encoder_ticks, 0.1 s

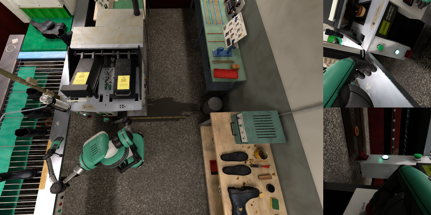R joints 58 14 -104 57 -58 -27 76, 584 17 546, 77 -9 -63, 25 96 16, 0, tips 21 44 80, 18 45 123, 6 44 74, -10 40 66, -22 39 59. L joints 73 115 -67 114 119 -40 -66, 435 496 924, 33 28 -90, -68 74 -1, 96, tips 16 13 123, 21 -106 124, 4 -107 125, -13 -107 121, -28 -103 103. Torso joints 179. Base. Camera -168 -472 2448, 22 -15 -96, -53 -85 1
2710,2208,870,2698,1385,1736,2917,0,21,44,80,18,45,123,6,44,74,-10,40,66,-22,39,59,2874,3360,1283,3340,3404,1591,1293,96,16,13,123,21,-106,124,4,-107,125,-13,-107,121,-28,-103,103,179,0,0,2048

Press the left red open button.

2701,2215,874,2724,1417,1708,2869,0,22,44,80,16,50,125,6,44,74,-10,40,66,-22,39,60,2873,3359,1284,3340,3402,1591,1295,96,16,13,123,21,-106,124,4,-107,125,-13,-107,121,-28,-105,102,179,0,0,2047
